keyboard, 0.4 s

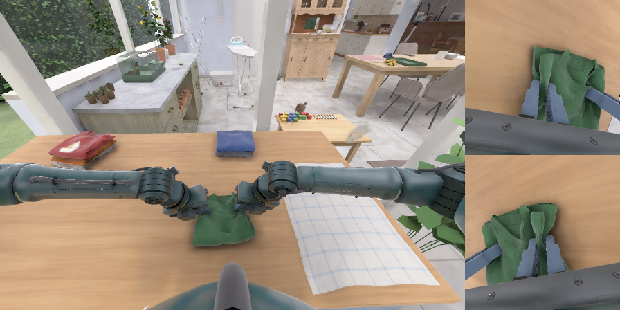R 27 461 310, -40 89 23, 92 40 7, 13. L -87 462 299, 35 89 29, 92 -39 7, 12. Base. Head 0 39. Camera 1305, 0 63 78, 100 0 0

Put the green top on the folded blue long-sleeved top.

R> a2 x1 L> d1 r1 l1 x1
